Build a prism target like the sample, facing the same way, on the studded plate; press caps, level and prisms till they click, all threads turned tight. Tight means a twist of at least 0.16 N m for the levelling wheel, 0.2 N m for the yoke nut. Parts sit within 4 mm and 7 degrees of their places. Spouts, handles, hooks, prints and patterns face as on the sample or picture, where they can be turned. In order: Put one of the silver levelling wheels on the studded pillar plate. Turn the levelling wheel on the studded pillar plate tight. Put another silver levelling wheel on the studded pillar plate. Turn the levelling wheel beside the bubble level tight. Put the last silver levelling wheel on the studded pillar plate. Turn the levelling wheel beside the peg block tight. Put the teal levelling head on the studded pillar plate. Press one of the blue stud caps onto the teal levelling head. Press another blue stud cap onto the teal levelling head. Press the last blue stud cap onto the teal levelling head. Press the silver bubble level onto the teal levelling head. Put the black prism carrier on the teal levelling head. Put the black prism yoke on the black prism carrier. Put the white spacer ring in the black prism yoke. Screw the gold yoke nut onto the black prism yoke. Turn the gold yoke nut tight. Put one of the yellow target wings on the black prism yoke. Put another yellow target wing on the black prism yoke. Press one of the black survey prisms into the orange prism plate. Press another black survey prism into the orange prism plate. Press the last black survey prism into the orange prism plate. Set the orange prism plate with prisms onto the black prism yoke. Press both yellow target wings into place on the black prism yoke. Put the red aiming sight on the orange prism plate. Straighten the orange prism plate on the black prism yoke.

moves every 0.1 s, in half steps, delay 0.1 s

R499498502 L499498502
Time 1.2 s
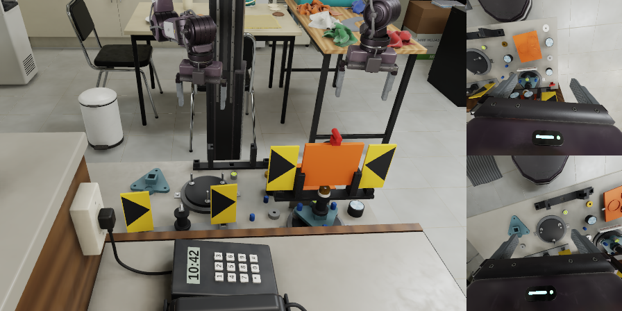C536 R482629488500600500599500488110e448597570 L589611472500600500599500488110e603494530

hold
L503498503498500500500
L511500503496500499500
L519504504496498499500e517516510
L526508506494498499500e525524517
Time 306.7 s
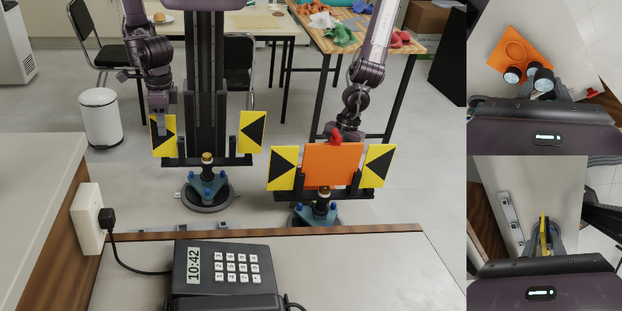C536 R458634461500600500494500600028e431597544 L580671475484597481575500434042e611538520

L461510575498514500500
L469520559500510502500
L483522531500506502500
L494520508
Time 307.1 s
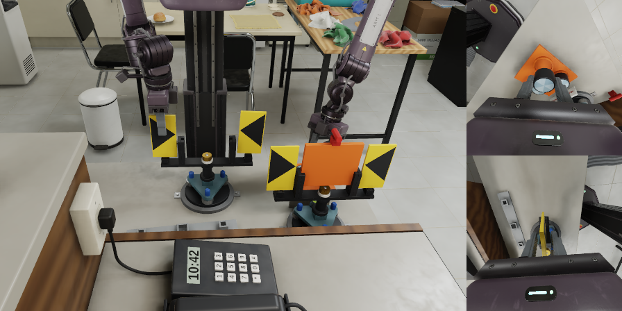C536 R458634461500600500494500600028e431597544 L573674489481597482569500427042e611538523

L498512499
hold
L499498502
hold
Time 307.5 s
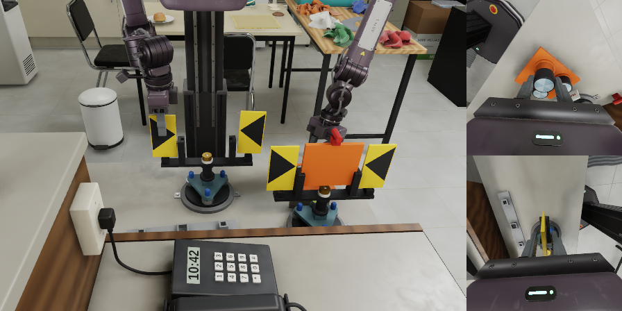C536 R458634461500600501494499600028e431597544 L573676489481597482568500427042e611540521

L499500502
L498508500
L498516500500498498500
L499518502500496498500
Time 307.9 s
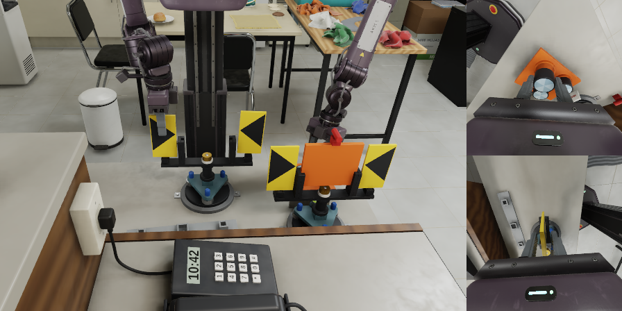C536 R458634461500600500494500600028e431597544 L573678489481597482568500427042e610541521

L499518502
L499516502500498500500
L499512502
L499506502
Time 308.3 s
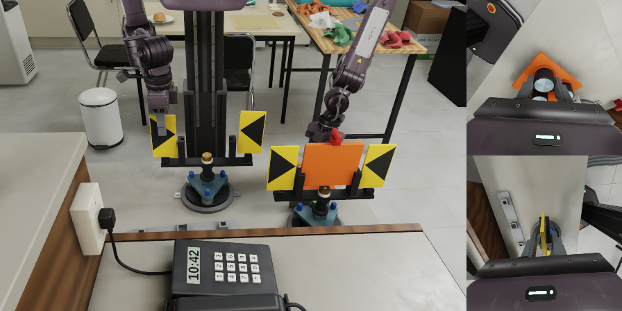C536 R458634461500600500494500600028e431597544 L573682490482597482570500429042e609544518

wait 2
L498508500
L498516500
L499522502
L500528502
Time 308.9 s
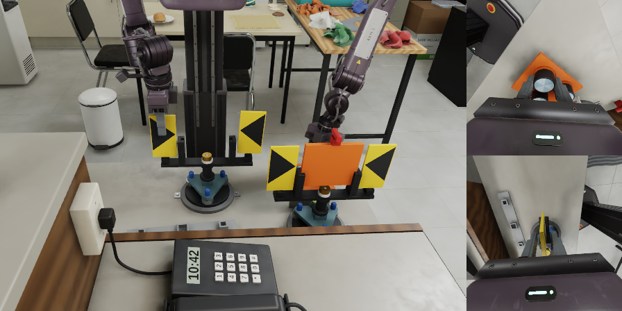C536 R457634461500600500494500600028e431597544 L573683490482597482570500429042e609545518

hold
hold
hold
L499512502
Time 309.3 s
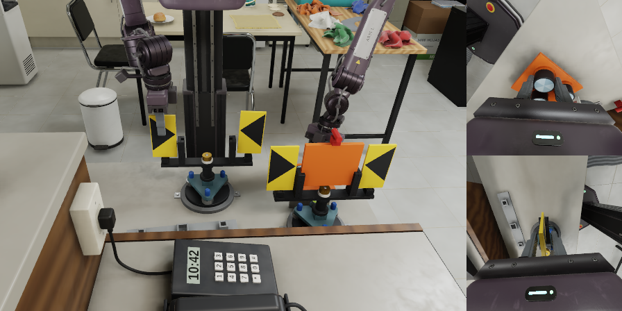C536 R457634461500600500494500600028e431597544 L573683490482596481570500429042e609545518

L499500502
L499498502
hold
hold
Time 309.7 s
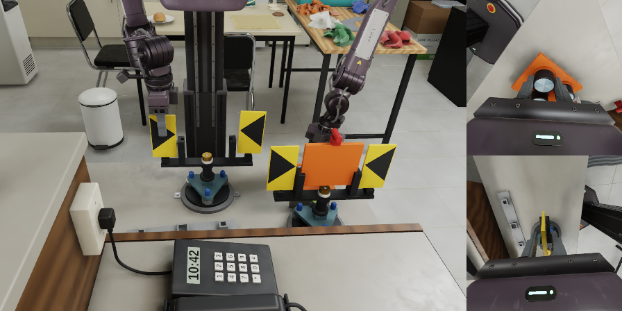C536 R458634461500600501494499600028e431597544 L573683489482597482570500429042e609545518

hold
hold
hold
L499498502500500500512
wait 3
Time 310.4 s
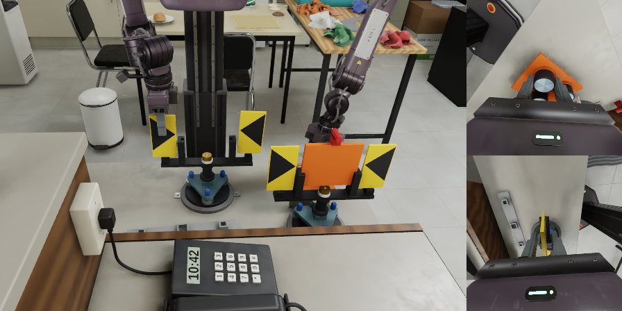C536 R458634461500600500494500600028e431597544 L573683490482597482570500429042e609545518

hold
hold
hold
hold
R499474502 L498484500504502493504
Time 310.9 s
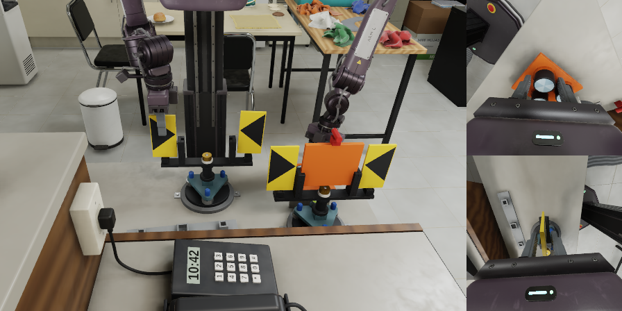C536 R458634461500600500494500600028e431597544 L573683490482597482570500429054e609545518

R496448501498500500500 L496466499509502487500
R487426499492498502500 L490458494514502482500
R476416494485498506500e480504484 L486456493520504479500
R460434487477500508500e444504491 L481460488521506476500
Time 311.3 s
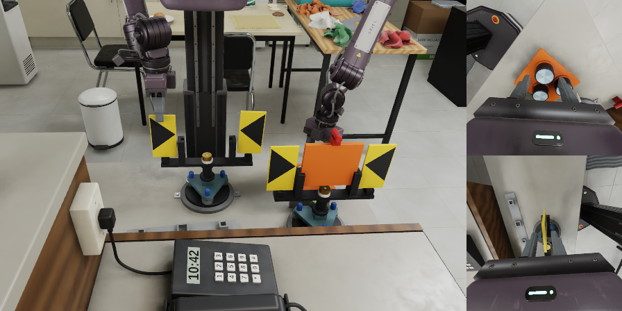C536 R456621460499600496493504600028e433597543 L572676489492599491569499428058e610542518

R444462483469500510500e426498508 L475466483521506474500
R440486482465500510500 L471476480522504474500
R442502483465500509500 L468486479523504476500
R440518482466500506500 L468500477521504476500
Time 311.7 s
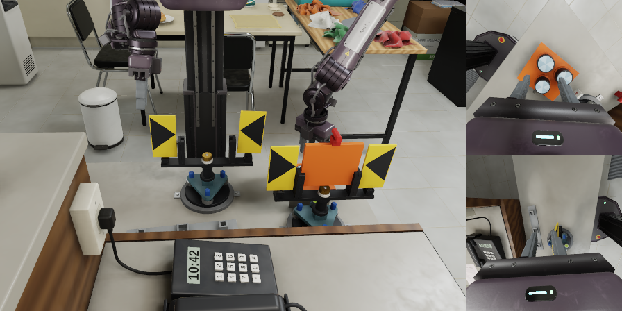C536 R445614456491596473492527596028e417596545 L567669485510599507566499425058e606544507

R438530480468498504500 L471512480519504477500
R435546479475496498500 L478520487516504482500
R431562478486496493500e410440512 L486522493512502489500
R438572480502498489500e512496522 L494514499507500494500
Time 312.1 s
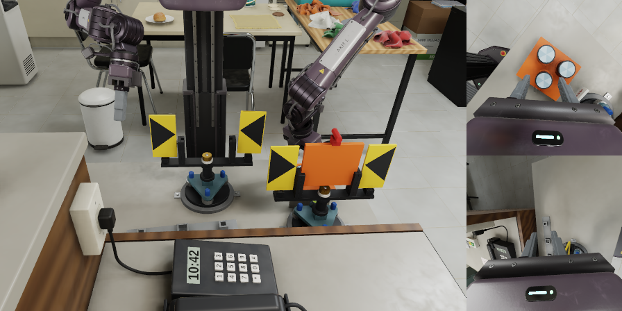C536 R431622451491588453490546588028e387584549 L561672481525595520563500422058e593553490

R451578485513498487500e595550520
R469586493519498487500e589552495 L502502501
R483590496518498489500e543532473
R489576497511498495500e498508476
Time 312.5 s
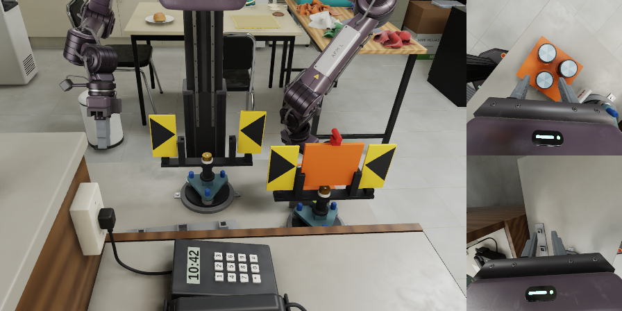C536 R421641448501593462493538592028e397588552 L561674481526594522563500423058e590556488

R492556500e476494487
R496530501500500500500e480492495
R499510504e493496496
hold
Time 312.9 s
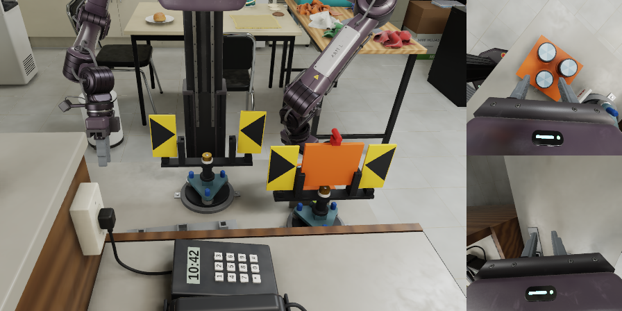C536 R420652447502594466493534594028e395588549 L561674480527594522563500423058e590556488

hold
L500500502
hold
hold
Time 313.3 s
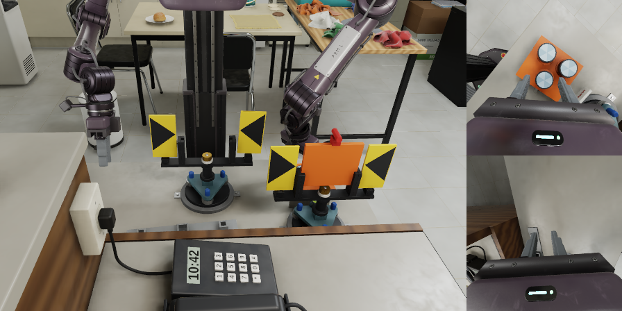C536 R420652447502594466493534594028e394588549 L561674481526594522563500423058e590556488

L502500501
hold
hold
hold
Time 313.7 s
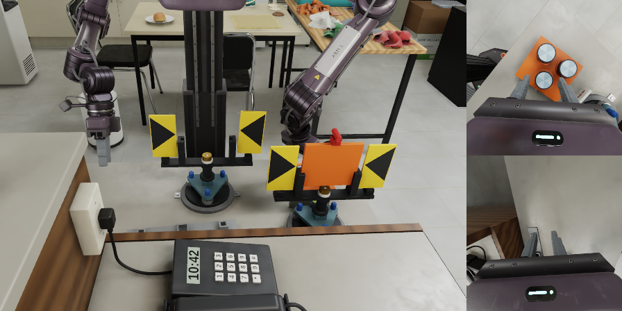C536 R420652447502594466493534594028e394588549 L561674480526594522563500423058e590556488

L499520502
L498540500
L498542500
L500532500
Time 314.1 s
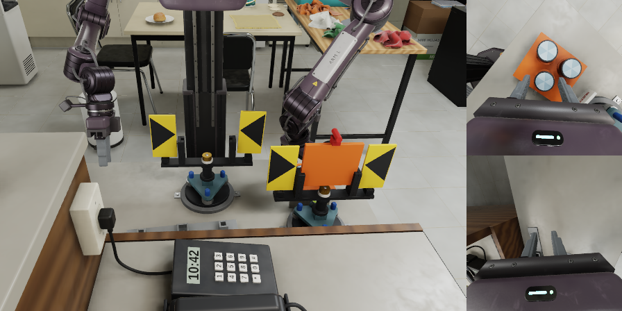C536 R420652447502594466493534594028e394588549 L561680480526594522563500423058e588558488

L499516502
L500504502
hold
hold
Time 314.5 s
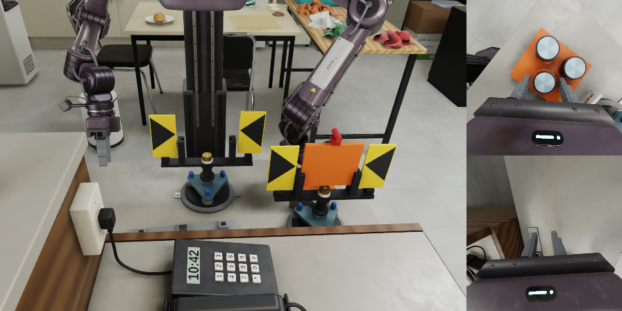C536 R420652447502594466493534594028e394588549 L561683480526594522563500423058e586561487

L499498502500500500460
L499498502500500500460
L498498500500500500460
hold
L500500502500500500460
L500500502500502500460
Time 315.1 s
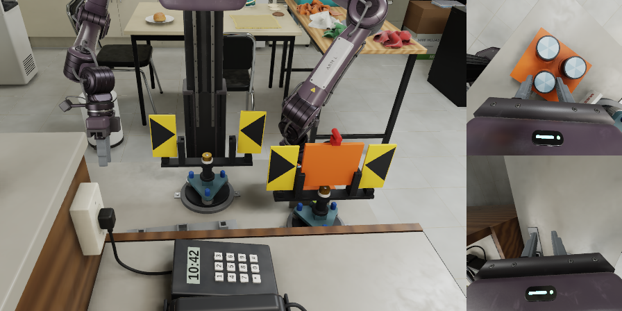C536 R420652447502594466493534594028e394588549 L561683480526594522563500423043e585561487

L500496502498500499490
L492476502490490500490
L482450502480478503490
L464430505471464507500
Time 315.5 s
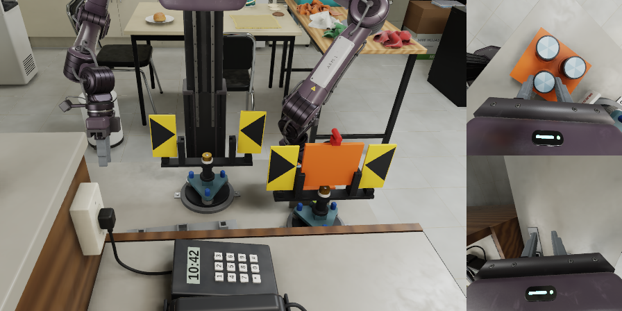C536 R420652447502594466493534594028e394588549 L560681480526595520565498424042e587560488

L448418506464454513500
L442420506462448520500
L441430504465446525500e545464557
L439436504466446529500e538464557
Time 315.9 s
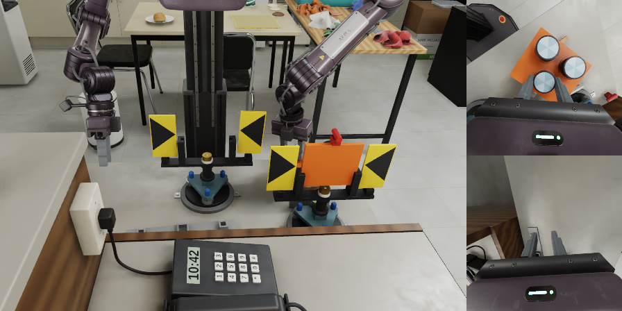C536 R420652447502594466493535594028e394588549 L552667481515599503584489447042e600551500

L439438504468446530500
L437440505469448534500
L437444503469450534500
L443450504475458531500
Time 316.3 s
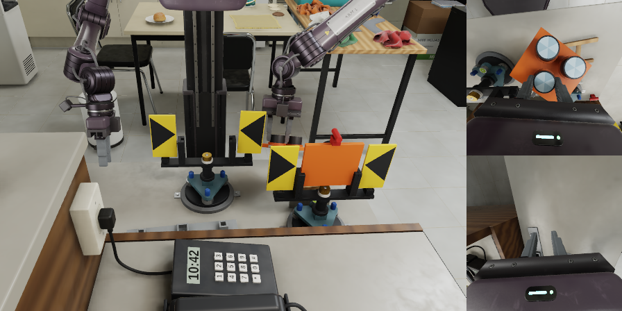C536 R420652447502594466493534594028e394588549 L537651481493597476600505494042e608544514

L449454502476466527500
L451456502477470524500
L453460501476476520500e484552512
L451462500475484514500e472576511
